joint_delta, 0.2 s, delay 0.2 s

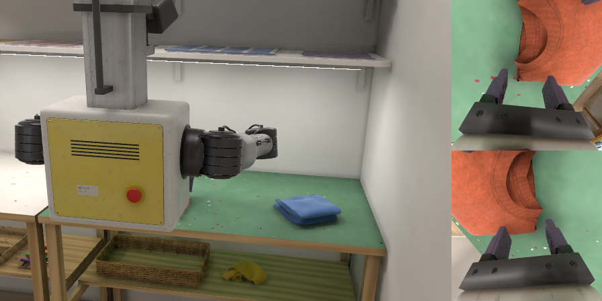R joints 80 17 -97 79 94 -80 -29, 541 -30 827, -18 7 -98, 98 0 -18, 64. L joints 80 25 -97 83 94 -80 -33, 545 98 829, -18 -7 -98, -98 1 18, 64. Torso joints 356. Base. Camera -984 -388 1456, 95 13 -29, 14 -99 3

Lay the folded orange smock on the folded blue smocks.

R488499497492492508494500 L487497497491491509495500 B500500500
